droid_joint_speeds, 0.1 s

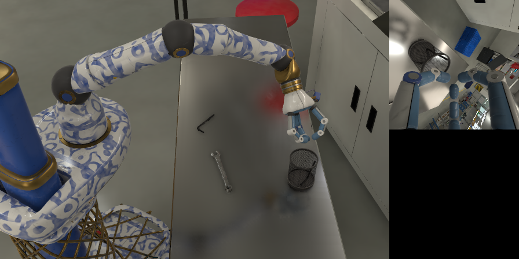R joints 62 60 23 64 106 -68 -60, 333 -607 906, -42 -58 -70, -53 -47 71, 17, tips 0 -17 132, 14 8 132, -14 8 133. Torso joints 515. Camera -619 -870 1855, 60 42 -68, 52 -85 -5

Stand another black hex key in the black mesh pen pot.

[-0.45, -0.16, -0.24, 0.46, -0.23, -0.12, 1.82, 0.84, 0.000, -0.010, 0.000, 0.000, 0.000, 0.000, 0.000, 0.000, 0.000, 0.000]
